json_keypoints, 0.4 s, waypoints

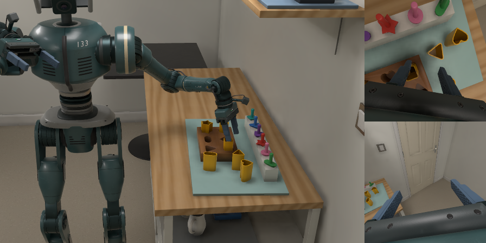R 446 -26 1347, 61 72 -32, 79 -57 23, 110. L 165 625 942, 18 25 -95, 81 -59 0, 61. Base. Camera 1718 244 1797, -89 10 -45, 10 99 2
{"right": {"points": [373.0, -113.0, 1385.2, 394.9, 10.7, 1331.8, 497.8, -62.8, 1362.0]}, "left": {"points": [142.9, 594.6, 1055.6, 197.4, 600.9, 941.4, 132.4, 648.6, 941.6]}, "base": [0.0, 0.0, 0.000]}

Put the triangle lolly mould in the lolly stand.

{"right": {"points": [373.2, -112.9, 1384.3, 395.1, 10.7, 1330.8, 498.0, -62.8, 1361.0]}, "left": {"points": [178.9, 610.2, 1029.3, 234.6, 607.8, 915.7, 178.1, 665.2, 915.3]}, "base": [0.0, -0.1, 0.000]}
